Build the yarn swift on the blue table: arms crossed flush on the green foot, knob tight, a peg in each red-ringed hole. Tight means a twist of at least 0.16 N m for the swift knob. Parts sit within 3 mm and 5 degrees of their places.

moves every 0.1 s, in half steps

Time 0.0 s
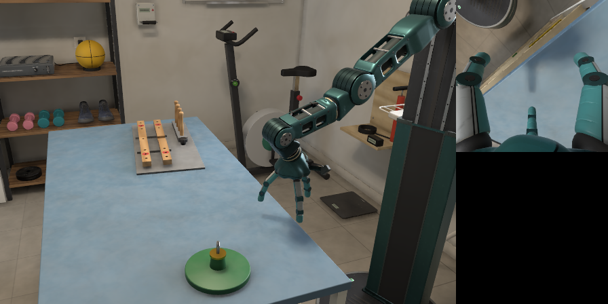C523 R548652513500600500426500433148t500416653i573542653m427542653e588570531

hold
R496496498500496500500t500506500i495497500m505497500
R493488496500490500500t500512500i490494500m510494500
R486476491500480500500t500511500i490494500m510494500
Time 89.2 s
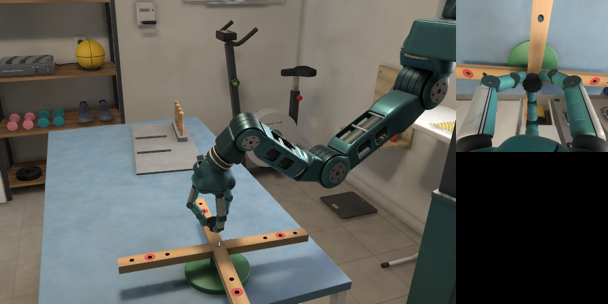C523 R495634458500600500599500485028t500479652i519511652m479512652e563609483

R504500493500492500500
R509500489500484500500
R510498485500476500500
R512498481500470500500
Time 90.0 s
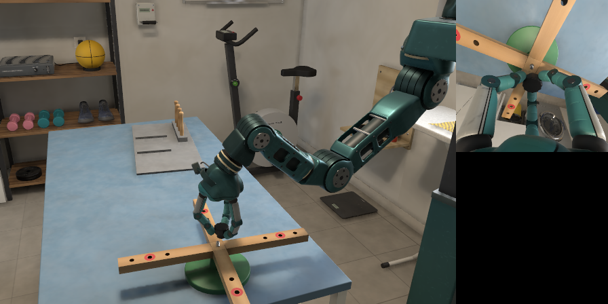C523 R499635451500600500598500521028t500479652i519511652m479512652e565611482

R506512492500486500500
R503512494
R501510499
R500506500i484492492
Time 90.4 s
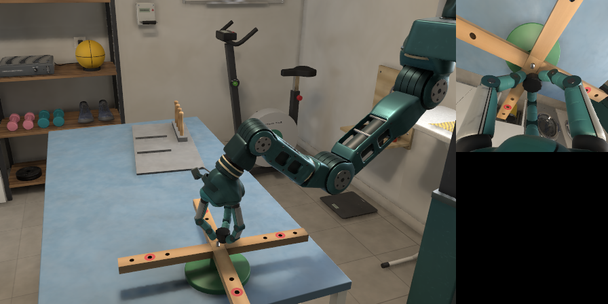C523 R500637450500600500597500525028t500479652i519511652m479512652e566613482

Ri484492492
Ri484492492
Ri484492492
Ri484492492
Ri484492492
Ri484492492
Ri484492492
Ri484492492
Ri484492492
Ri484492492
R498502504i484492492
R496506507i484492492
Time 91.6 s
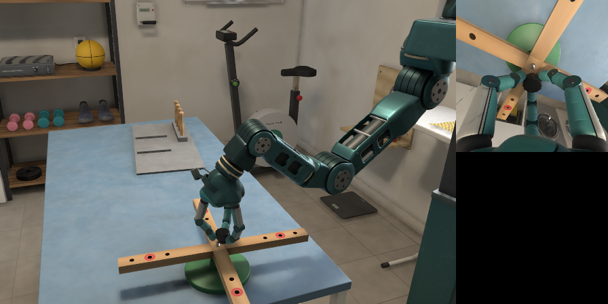C523 R500637450500600500597500525028t500479652i519511652m479512652e566613483

R493506510i484492492
R493506510i484492492
R493504507499498501500i484492492
R494506505i484492492
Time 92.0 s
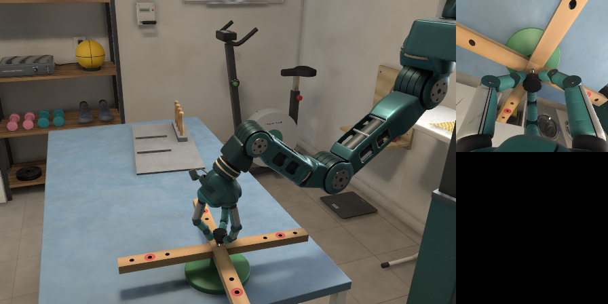C523 R498639452500600500597500525028t500479652i519511652m479512652e566613484

R496506507i484492492
Ri484492492
R499506501i484492492
R500508500i484492492
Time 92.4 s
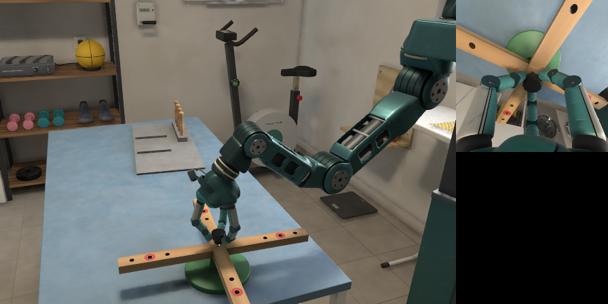C523 R497640453500600500597500526028t500479652i519511652m479512652e566614485

R500512500i484492493
R500500500i484492493
Ri484492493
Ri484492492
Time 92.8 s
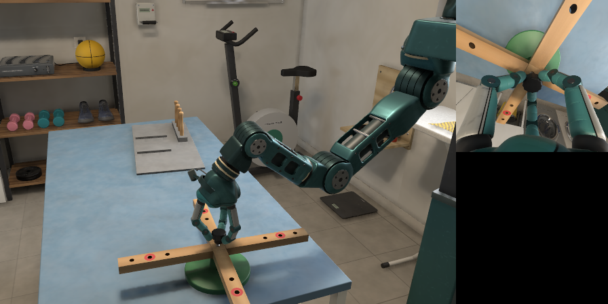C523 R497640453500600500597500526028t500479652i519511652m479512651e566614485

Ri484492492
Ri484492492
Ri484492492
R499502499i484492492
R500506497500502500500i484492492
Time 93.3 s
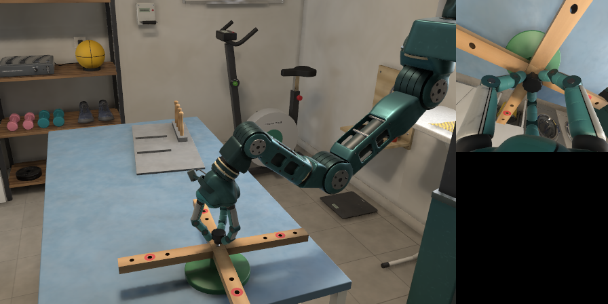C523 R497640453500600500597500525028t500479652i519511652m479512651e566614485

R500508497i484492492
R502508496i484492492
R503508497i484492493
Ri484492493
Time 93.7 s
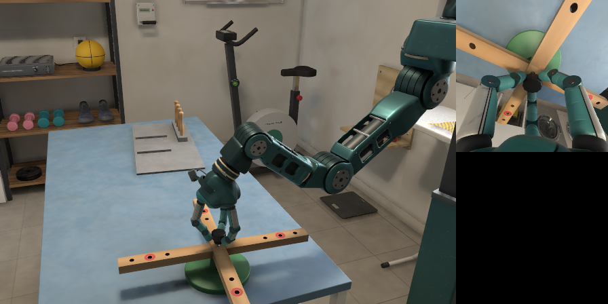C523 R497640453499600500597501524028t500479652i519511652m479512651e566614485

R504508499i484492493
R504508502i484492493
R503508503i484492493
R500508503i484492493
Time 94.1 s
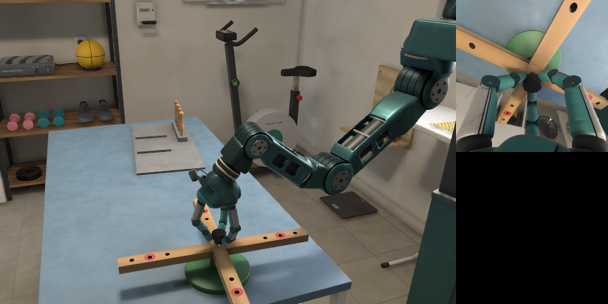C523 R498640453499600500597501525028t500479652i519511652m479512651e566614485

Ri484492493
R497510503i484492493
R497510500i484492492
R497510497i484492492
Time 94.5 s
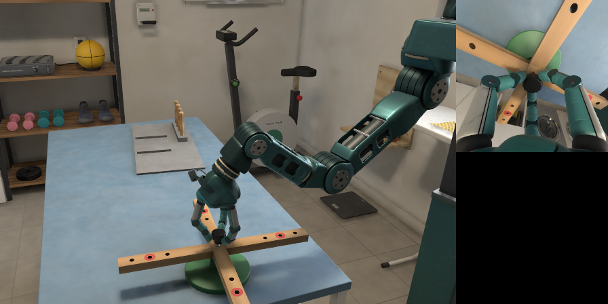C523 R497640453499600500597501525028t500479652i519511652m479512651e566614485

Ri484492492
R499510496i484492493
R502510496i484492493
R504510496i484492493
R504510499i484492493
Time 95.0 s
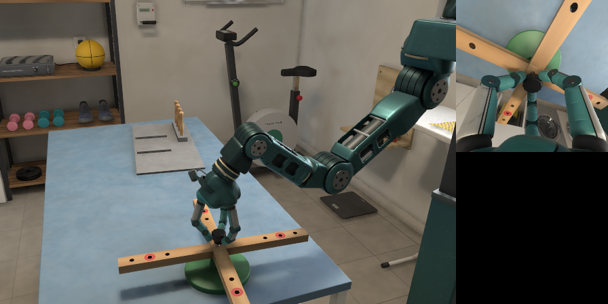C523 R497640453499600500597501524028t500479652i519511652m479512651e566614484

R504510502i484492493
R504510504i484492493
R501510504i484492493
R500512503i484493493
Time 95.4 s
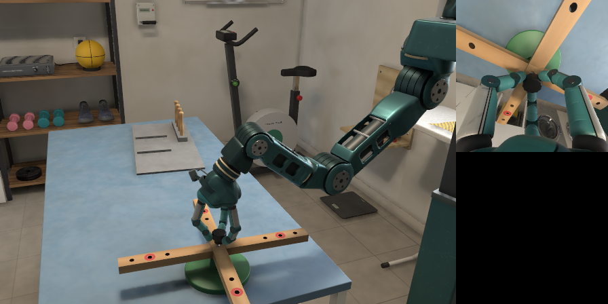C523 R498640453499600499597501525028t500479652i519511652m479512651e566615485

R500516500i484493493
R499518499i484493493
Ri484492493
R500520500i484492493
